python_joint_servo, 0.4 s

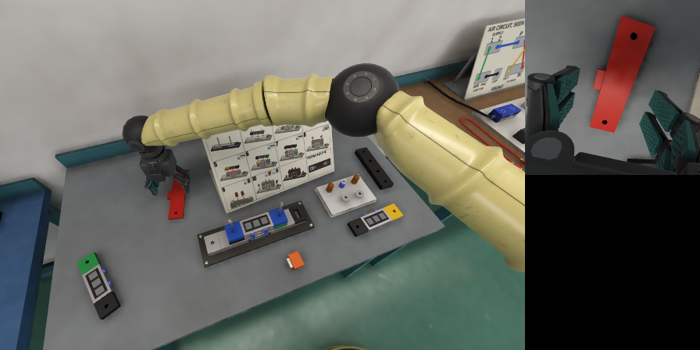R joints 100 22 52 56 -62 -68 78, 982 -215 903, 1 1 -100, -78 -62 -1, 86. Torso joints 686. Base. Camera 527 -21 1544, 30 -49 -82, -85 -53 2
arm.servo_j([1.743, 0.378, 0.915, 0.984, -1.079, -1.183, 1.354])
arm.gripper.move(0.086)
torso.move(0.686)
base.move(0.000, 0.000, 0.000)

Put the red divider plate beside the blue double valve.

arm.servo_j([1.702, 0.364, 0.894, 0.963, -1.073, -1.140, 1.345])
